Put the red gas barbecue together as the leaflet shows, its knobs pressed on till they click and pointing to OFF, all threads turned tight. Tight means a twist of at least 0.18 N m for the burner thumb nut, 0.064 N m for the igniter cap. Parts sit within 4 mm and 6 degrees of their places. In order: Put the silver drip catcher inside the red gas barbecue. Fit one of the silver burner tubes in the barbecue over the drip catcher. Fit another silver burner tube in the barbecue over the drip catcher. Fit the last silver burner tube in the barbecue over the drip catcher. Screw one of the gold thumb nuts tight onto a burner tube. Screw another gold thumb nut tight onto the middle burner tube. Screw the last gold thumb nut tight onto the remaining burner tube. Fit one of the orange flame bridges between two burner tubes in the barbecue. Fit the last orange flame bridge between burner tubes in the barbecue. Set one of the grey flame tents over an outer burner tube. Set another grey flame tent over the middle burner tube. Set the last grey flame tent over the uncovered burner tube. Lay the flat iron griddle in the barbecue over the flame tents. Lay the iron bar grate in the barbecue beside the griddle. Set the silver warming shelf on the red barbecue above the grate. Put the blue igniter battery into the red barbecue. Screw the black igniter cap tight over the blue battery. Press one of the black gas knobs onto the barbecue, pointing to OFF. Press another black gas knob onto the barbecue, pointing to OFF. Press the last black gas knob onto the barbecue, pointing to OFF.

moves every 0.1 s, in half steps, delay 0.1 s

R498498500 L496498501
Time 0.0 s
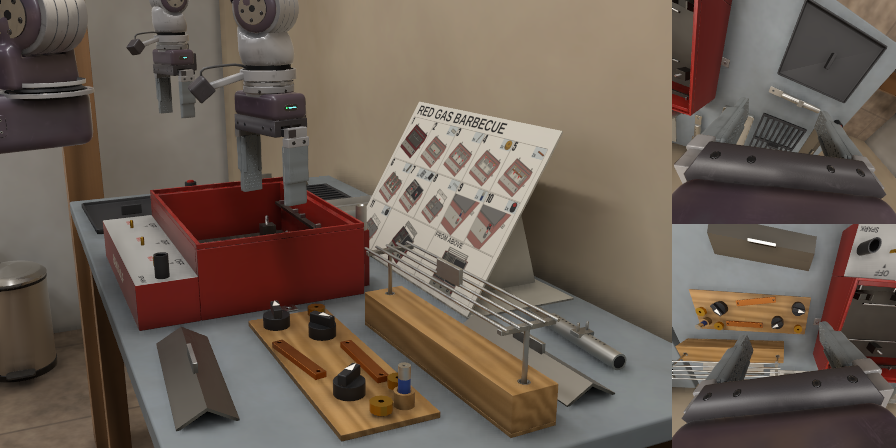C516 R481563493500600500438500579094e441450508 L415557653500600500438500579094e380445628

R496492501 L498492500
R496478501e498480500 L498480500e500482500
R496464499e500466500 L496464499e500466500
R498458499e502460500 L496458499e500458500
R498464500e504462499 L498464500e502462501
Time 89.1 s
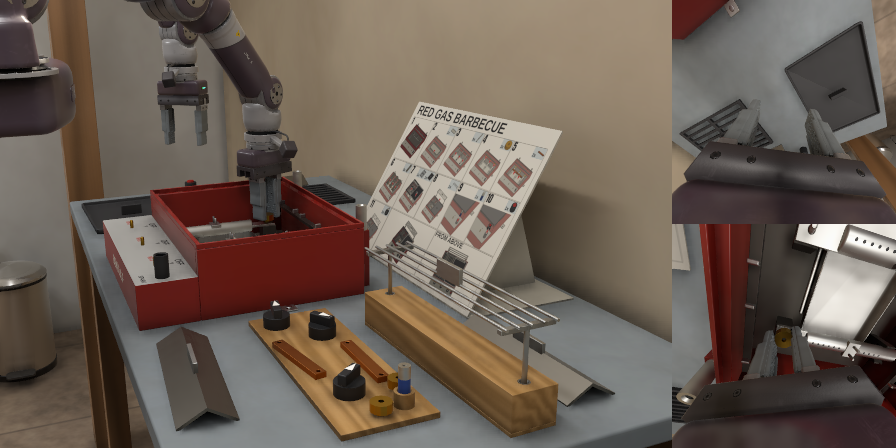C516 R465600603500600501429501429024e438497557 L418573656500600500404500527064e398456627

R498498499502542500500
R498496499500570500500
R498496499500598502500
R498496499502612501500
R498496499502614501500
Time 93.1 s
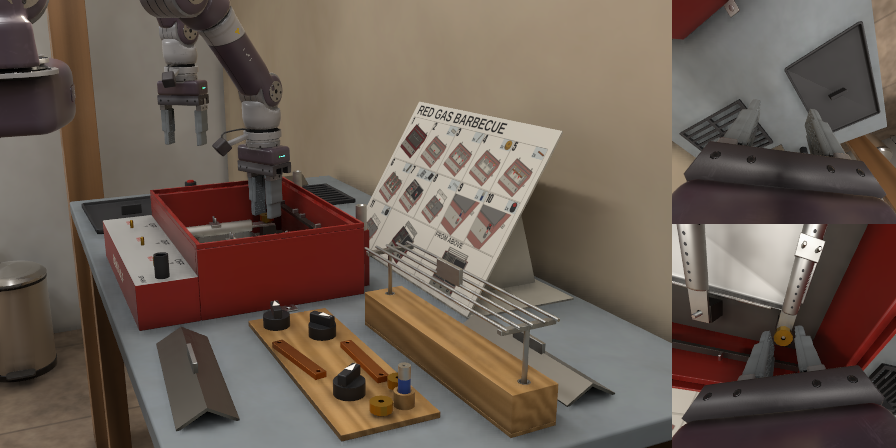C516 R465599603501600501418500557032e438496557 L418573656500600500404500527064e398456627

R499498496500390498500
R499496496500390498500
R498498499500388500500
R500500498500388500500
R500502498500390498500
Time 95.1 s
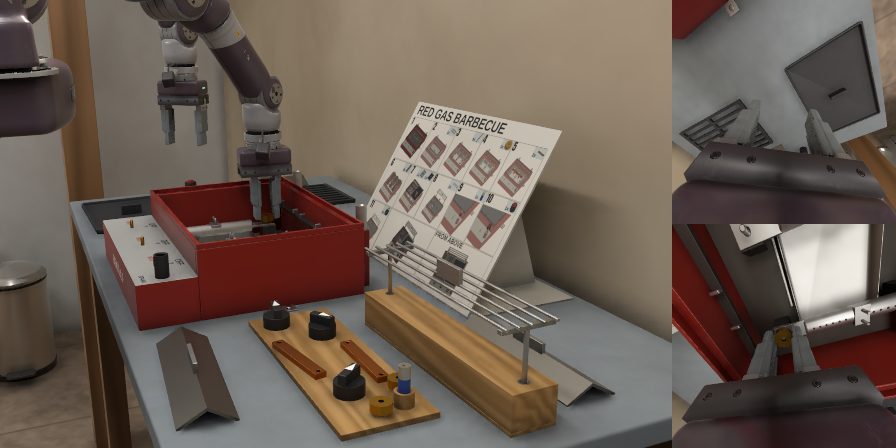C516 R465600603501600501402501482025e438497557 L418573656500600500404500527064e398456627

R497498497500552500500
R497498497500538500500
R497498497500536500500
R497498497500536500500
R497498497502542501500
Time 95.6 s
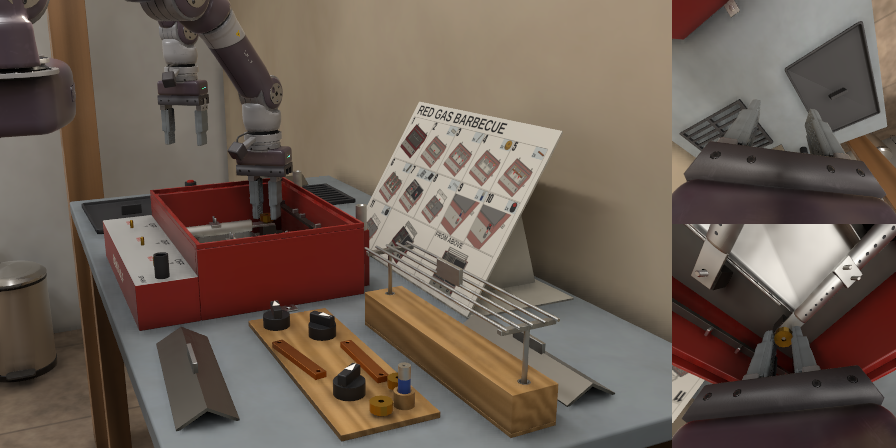C516 R465600603501600500404501529025e438497557 L418573656500600500404500527064e398456627

R497498497502568501500
R497498497500596500500
R497498497500608502500
R497498497500612502500
R497498497500612502500
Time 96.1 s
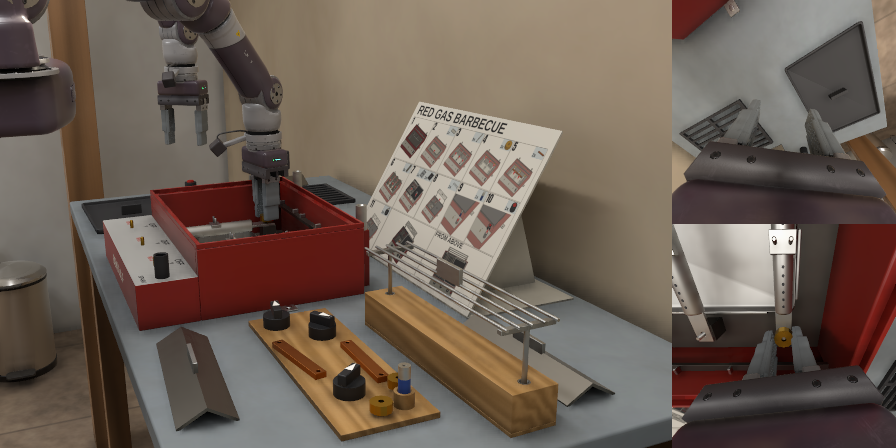C516 R465600603501600501454499589024e438497557 L418573656500600500404500527064e398456627

R497498497500610500500
R498498499502610500500
R498496499502606500500
R498496499502580501500
R500498498500466500500
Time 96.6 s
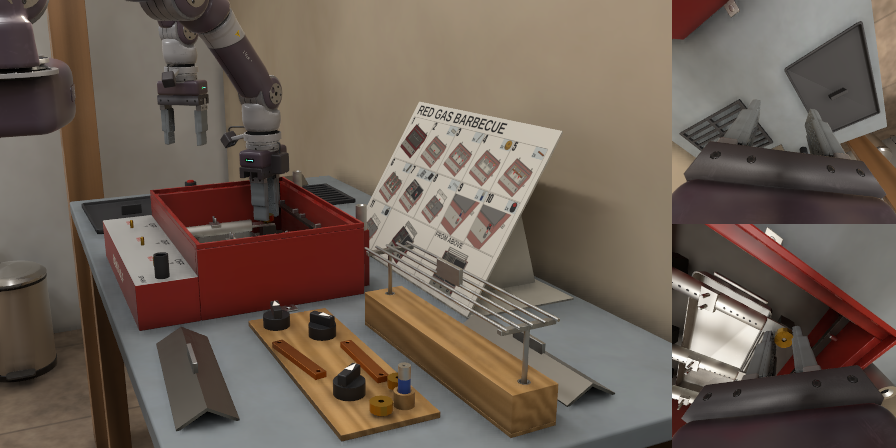C516 R465600603501600501550499587026e438497557 L418573656500600500404500527064e398456627

hold
hold
hold
hold
R499498496500502500490
R499498496500506500500
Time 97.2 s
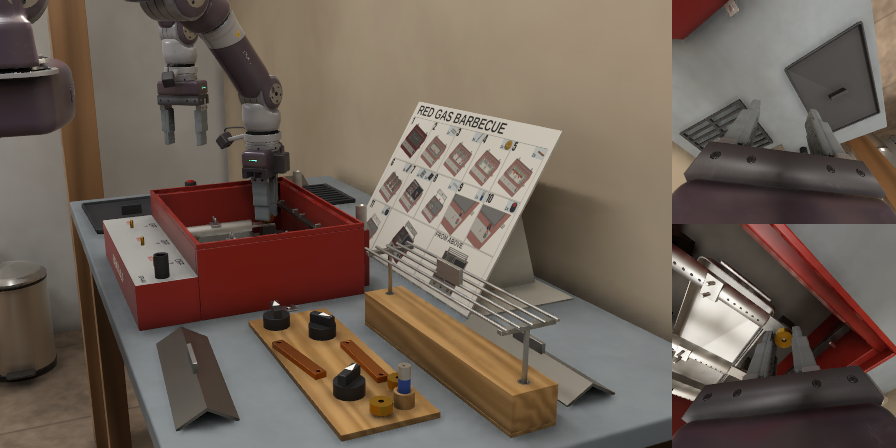C516 R465600603501600500529499596025e438497557 L418573656500600500404500527064e398456627

R499498496500516500500
R500498498500528500500
R500498498500534500500
R499498496502532500500
R499498496502520500500
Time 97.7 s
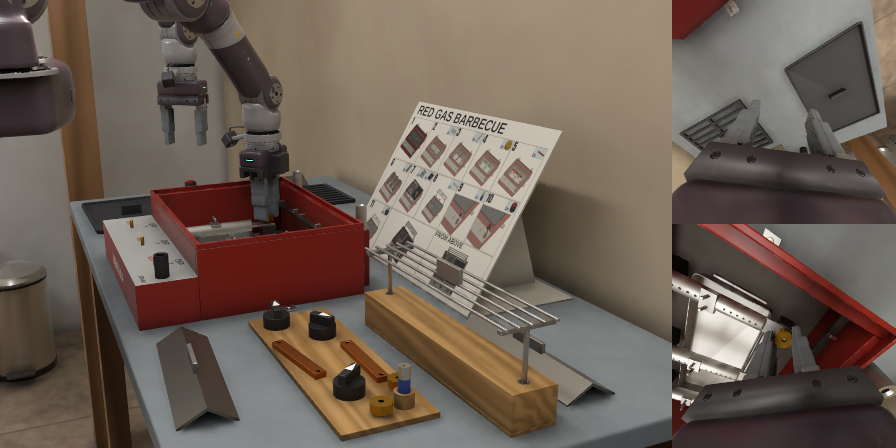C516 R465600603501600500547499588024e438497557 L418573656500600500404500527064e398456627

R499498496500510500500
hold
hold
R500498498500502500510
R500498498500502500509
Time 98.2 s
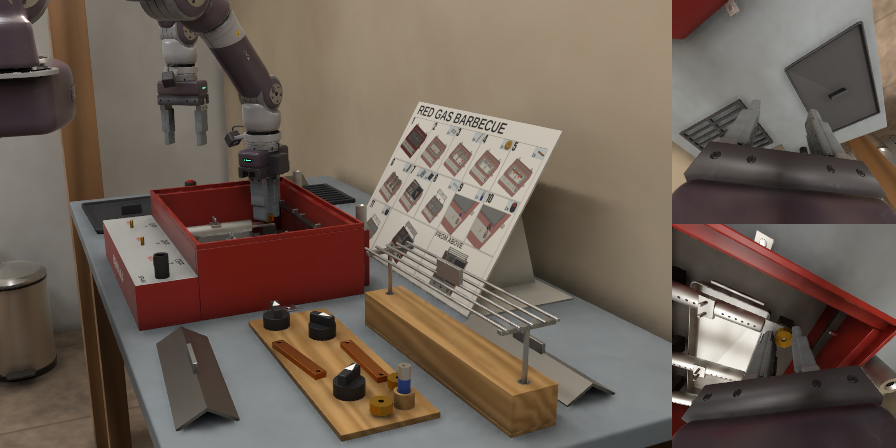C516 R465600603501600501552499585026e438497557 L418573656500600500404500527064e398456627

hold
hold
R499494496
R499476496
R497456497498500500500
R498438499
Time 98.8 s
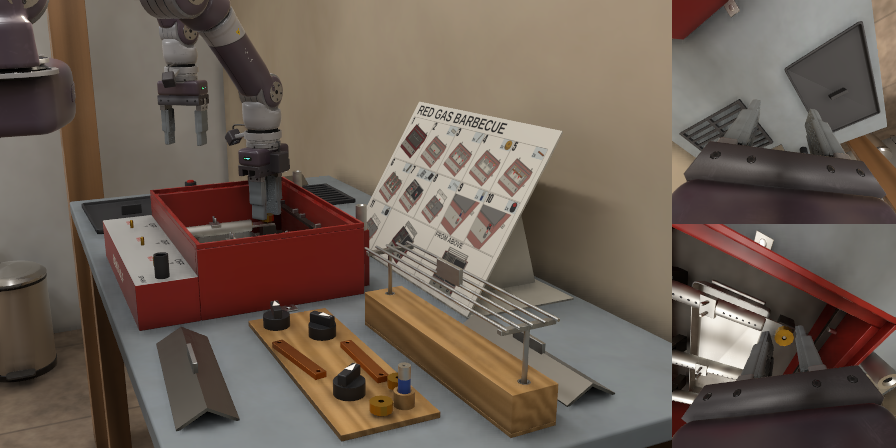C516 R465598603501600501553499585033e438495557 L418573656500600500404500527064e398456627

R499430494500498500531
R505422476500494502500
R512420454500486502500
R520442421498476500500
R529470396498468500500
